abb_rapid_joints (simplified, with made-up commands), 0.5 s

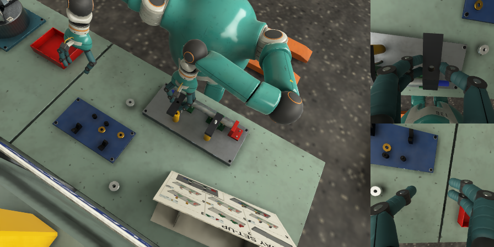R joints 105 117 -60 132 98 -87 131, 399 -397 1039, 33 -17 -93, 1 -98 18, 55, tips 0 -37 145, 12 36 147, -12 35 147. L joints 123 45 -66 121 -83 92 9, 376 -14 1008, 20 -9 -98, -11 -99 7, 23, tips 0 19 144, 12 -21 146, -12 -21 146. Torso joints 408. Camera 803 106 1766, -43 -7 -90, -36 93 9
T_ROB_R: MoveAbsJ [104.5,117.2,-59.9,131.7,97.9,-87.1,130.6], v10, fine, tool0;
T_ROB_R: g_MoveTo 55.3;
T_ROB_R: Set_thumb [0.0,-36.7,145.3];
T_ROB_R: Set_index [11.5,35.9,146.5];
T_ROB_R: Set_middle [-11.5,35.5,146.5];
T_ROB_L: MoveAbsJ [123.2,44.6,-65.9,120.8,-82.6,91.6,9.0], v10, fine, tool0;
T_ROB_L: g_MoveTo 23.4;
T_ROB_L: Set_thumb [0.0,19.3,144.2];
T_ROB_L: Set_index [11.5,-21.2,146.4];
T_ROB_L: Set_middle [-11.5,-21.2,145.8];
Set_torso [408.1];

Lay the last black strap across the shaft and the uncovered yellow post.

T_ROB_R: g_MoveTo 55.7;
T_ROB_R: Set_thumb [0.0,-37.5,145.1];
T_ROB_R: Set_index [11.5,36.2,146.5];
T_ROB_R: Set_middle [-11.5,35.7,146.5];
T_ROB_L: MoveAbsJ [123.7,42.5,-67.3,123.4,-78.8,93.8,9.4], v80, fine, tool0;
T_ROB_L: g_MoveTo 8.6;
T_ROB_L: Set_thumb [0.0,-11.3,128.4];
T_ROB_L: Set_index [11.5,5.8,135.2];
T_ROB_L: Set_middle [-11.5,4.7,135.5];
